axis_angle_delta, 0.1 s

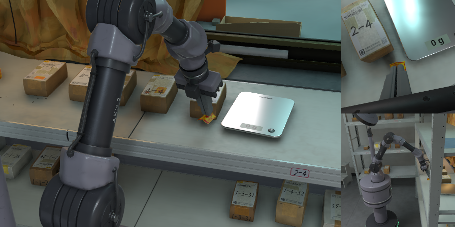R 584 -100 72, 40 -11 -91, -26 -97 0, 1. Camera -587 -349 765, 83 25 -51, 28 -96 -2

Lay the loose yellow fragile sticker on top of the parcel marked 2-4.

position: 0.4 0.1 2.5; rotation: 0.09 -0.19 0.98 2.8; gripper: 0.0
